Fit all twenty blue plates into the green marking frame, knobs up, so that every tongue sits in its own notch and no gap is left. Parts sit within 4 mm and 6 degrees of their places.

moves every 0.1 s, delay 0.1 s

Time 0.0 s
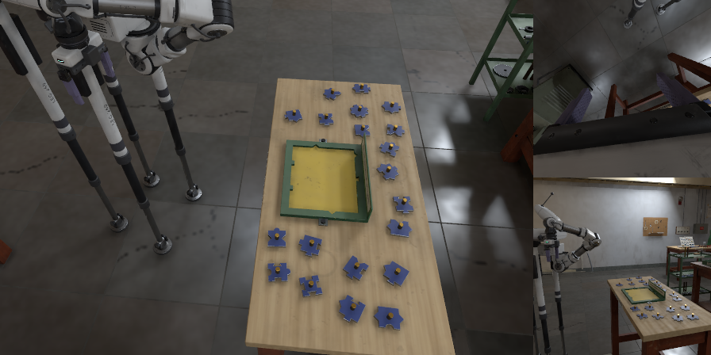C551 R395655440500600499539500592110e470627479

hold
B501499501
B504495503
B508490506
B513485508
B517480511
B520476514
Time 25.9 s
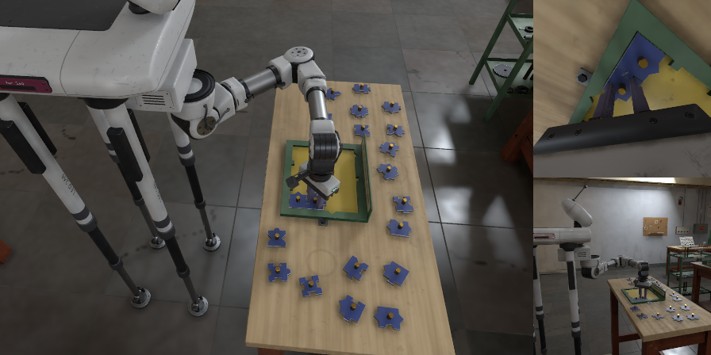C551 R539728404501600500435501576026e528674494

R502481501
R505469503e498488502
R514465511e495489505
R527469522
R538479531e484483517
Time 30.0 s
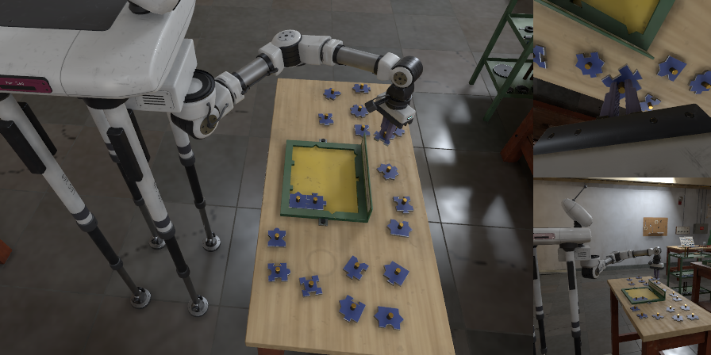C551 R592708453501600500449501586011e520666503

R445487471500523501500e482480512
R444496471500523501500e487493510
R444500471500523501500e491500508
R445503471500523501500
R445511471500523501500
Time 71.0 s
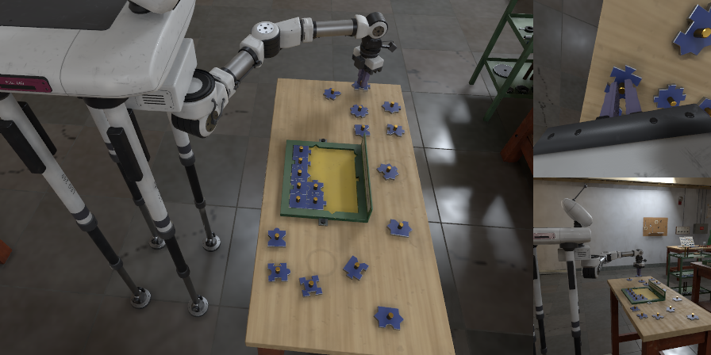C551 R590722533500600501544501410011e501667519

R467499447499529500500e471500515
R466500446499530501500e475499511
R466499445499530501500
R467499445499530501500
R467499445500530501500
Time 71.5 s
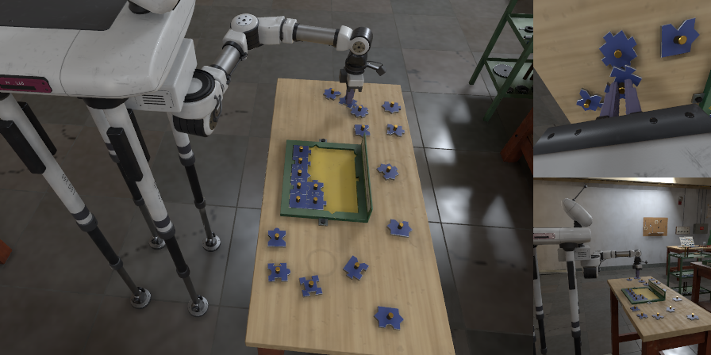C551 R573720505501600501493501400011e485666526

R467500446500530501500
R467500445499530501500
R467500445499529500500
R467500446499529500500
R468500448500529501500
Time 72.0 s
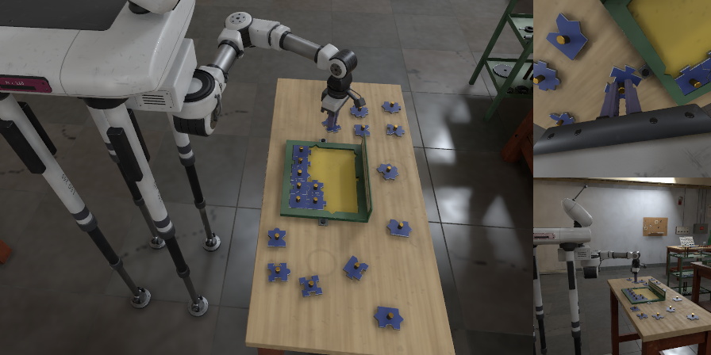C551 R555720475501600501441501419011e482665527

R473504456500524501500
R480508467499518500500e512507496
R489509481499510500500e508509498
R496509493
R499506498500501501500
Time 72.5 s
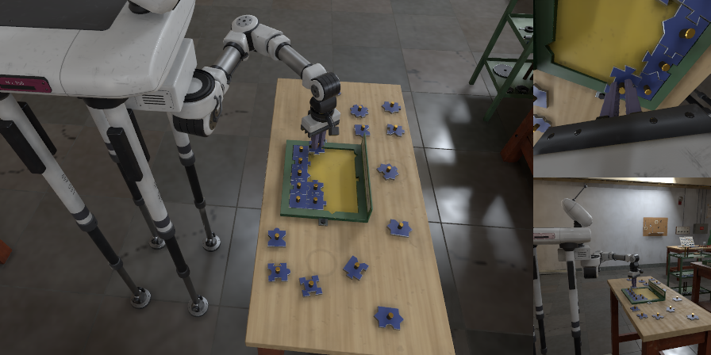C551 R543723455501600501415501447011e487667525

hold
hold
hold
R501501500
R502503500
R501505500
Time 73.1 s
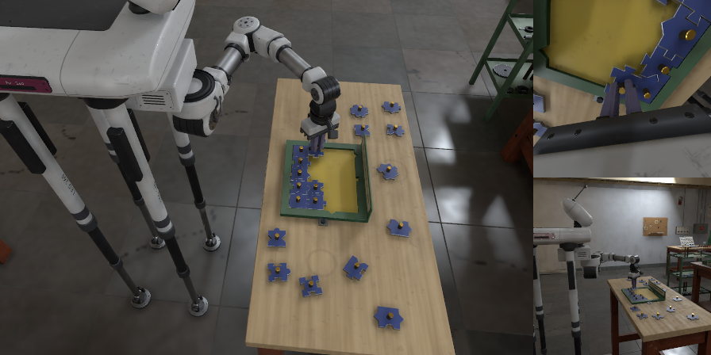C551 R543725454500600501414501448011e488668525

R500506500
R500506500500501500500
R500508500499501500500
hold
hold
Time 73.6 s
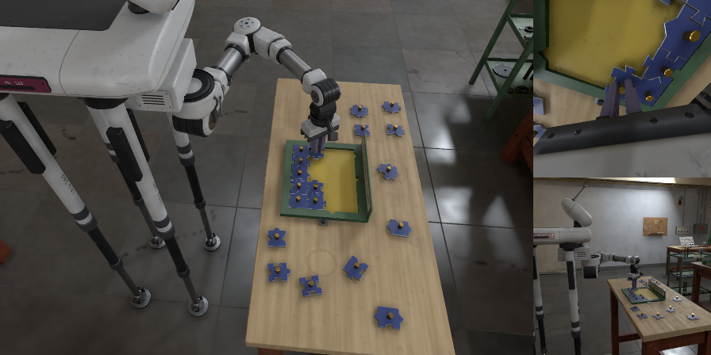C551 R544726454501600501414501449011e488668525

hold
R499500501500499501500
R499496501
R500494501500498501500
R500494500
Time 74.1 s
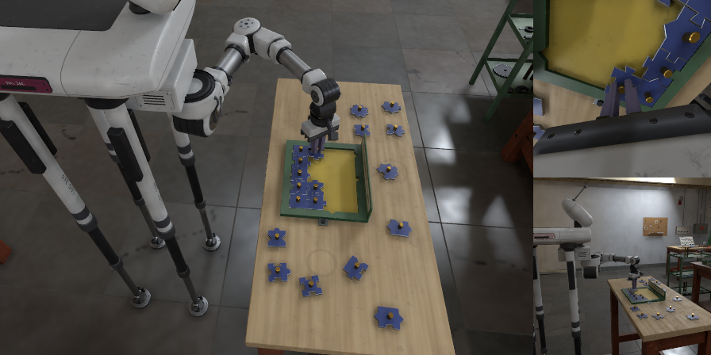C551 R544726454501600500415501448011e488669525

R500497499500499500500
hold
R500499500
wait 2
R500501500
R500503501
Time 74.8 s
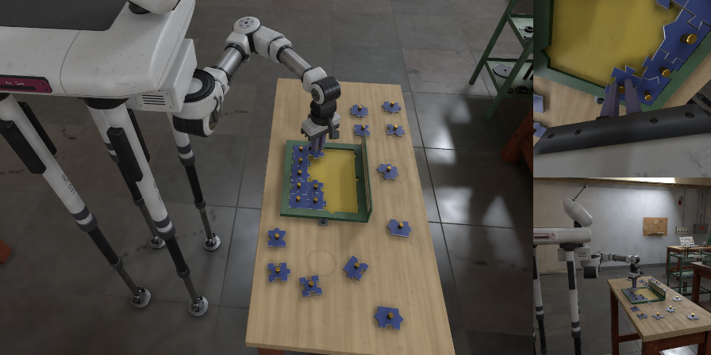C551 R544725454501600500416501446011e488668525

R499505500
R499506500
R500506500
R499506501
hold
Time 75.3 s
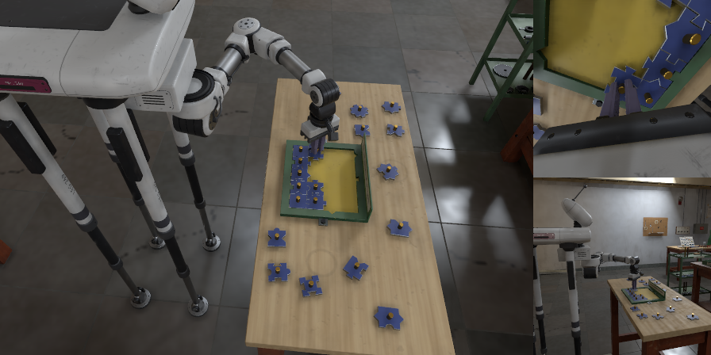C551 R543727454501600500415501447011e488669525

R500504500
hold
hold
R500500500500500500500
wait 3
R500500500500500500515
hold
hold
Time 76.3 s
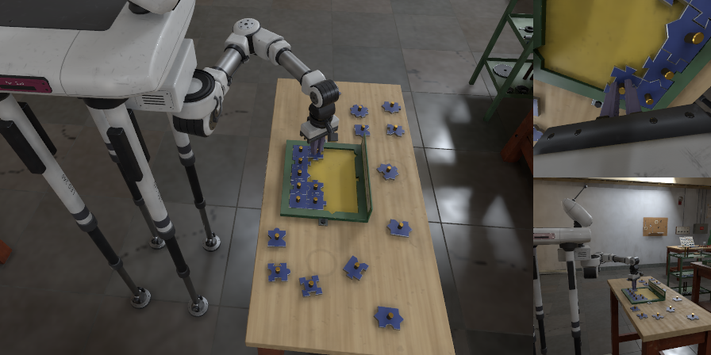C551 R543728454501600500416501446011e488669525

hold
hold
hold
R500498500
R500492500
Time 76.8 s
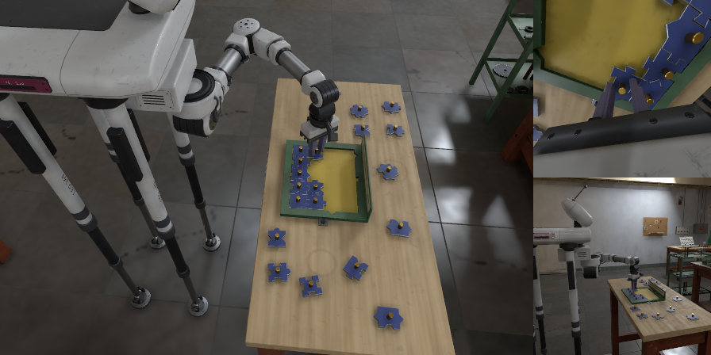C551 R543728454501600500416501446026e488669525

R502485501501501500500
R506478504501502500500
R515478511500505500500
R529487523500510501500
R541496533500514501500
